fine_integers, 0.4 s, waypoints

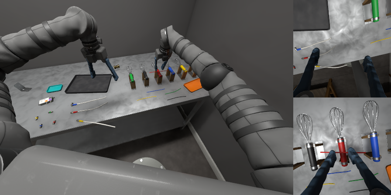R 747 20 129, 25 11 -96, 41 -91 0, 35. L 493 320 209, 0 0 -100, 0 -100 0, 124. Camera 95 12 571, 62 10 -78, 16 -99 0
74745,1963,12924,-29851,-6481,-4241,3500,49346,31965,20877,31415,1,3,12400

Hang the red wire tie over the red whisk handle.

74746,1966,10914,-29847,-6469,-4243,3500,49346,31965,20875,31416,1,2,12400
